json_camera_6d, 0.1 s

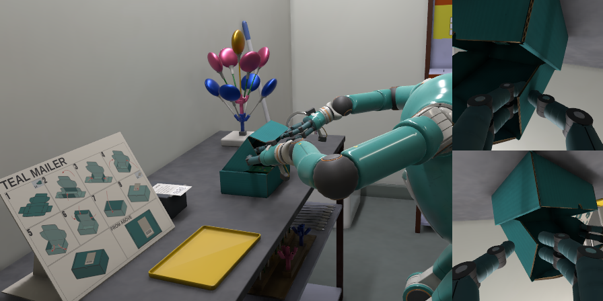R 208 -48 1797, -86 47 -18, 28 14 -95, 30, tips 0 -25 146, 12 22 146, -12 22 147. L 82 19 1584, -51 6 86, -78 38 -50, 0, tips 0 8 144, 12 -7 146, -12 -8 147. Base. Camera 593, -6 -96 -28
{"right": {"position": [0.208, -0.048, 1.797], "rotation": [0.418, 0.873, 0.253, 0.279, 0.142, -0.950], "gripper": 0.030, "thumb": [0.000, -0.025, 0.146], "index": [0.012, 0.022, 0.146], "middle": [-0.012, 0.022, 0.147]}, "left": {"position": [0.082, 0.019, 1.584], "rotation": [0.356, 0.923, 0.145, -0.781, 0.379, -0.496], "gripper": 0.000, "thumb": [0.000, 0.008, 0.144], "index": [0.012, -0.007, 0.146], "middle": [-0.012, -0.008, 0.147]}, "base": [0.000, 0.000, 0.000]}

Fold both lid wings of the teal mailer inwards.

{"right": {"position": [0.213, -0.058, 1.809], "rotation": [0.465, 0.816, 0.344, 0.348, 0.189, -0.918], "gripper": 0.034, "thumb": [0.000, -0.026, 0.146], "index": [0.012, 0.025, 0.146], "middle": [-0.012, 0.025, 0.147]}, "left": {"position": [0.082, 0.020, 1.585], "rotation": [0.356, 0.923, 0.145, -0.782, 0.379, -0.494], "gripper": 0.000, "thumb": [0.000, -0.001, 0.141], "index": [0.012, 0.007, 0.139], "middle": [-0.012, 0.005, 0.141]}, "base": [0.000, 0.000, 0.000]}
